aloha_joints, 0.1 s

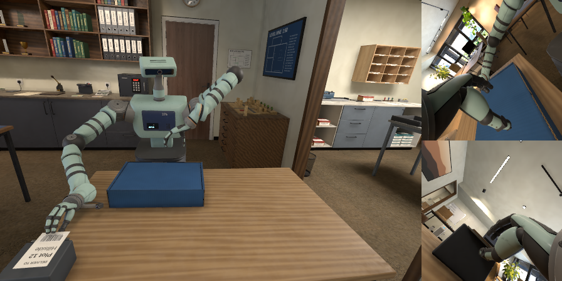R joints 70 44 -77 61 -37 -56 152, 780 -241 78, 89 -1 -45, 45 0 89, 28, tips 13 19 104, 18 60 105, 4 60 106. L joints 158 72 -147 135 -6 15 106, 388 98 199, 4 -15 -99, -26 95 -15, 70, tips 12 2 104, 18 -81 105, 4 -80 105. Torso joints 181. Base. Camera 1305 133 566, -93 14 -35, 13 99 5
[2.758, 1.251, -2.565, 2.349, -0.109, 0.257, 1.845, 0.87, 0.012, 0.002, 0.104, 0.018, -0.081, 0.105, 0.004, -0.080, 0.105, 1.230, 0.768, -1.344, 1.068, -0.645, -0.970, 2.648, 0.34, 0.013, 0.019, 0.104, 0.018, 0.060, 0.105, 0.004, 0.060, 0.106, 0.181, 0.000, 0.000, 0.000]

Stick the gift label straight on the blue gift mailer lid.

[2.757, 1.251, -2.564, 2.348, -0.109, 0.257, 1.844, 0.87, 0.013, 0.002, 0.104, 0.018, -0.080, 0.105, 0.004, -0.081, 0.106, 1.230, 0.768, -1.344, 1.067, -0.645, -0.970, 2.648, 0.23, 0.013, 0.024, 0.104, 0.018, 0.055, 0.105, 0.004, 0.054, 0.106, 0.181, 0.000, 0.000, 0.000]
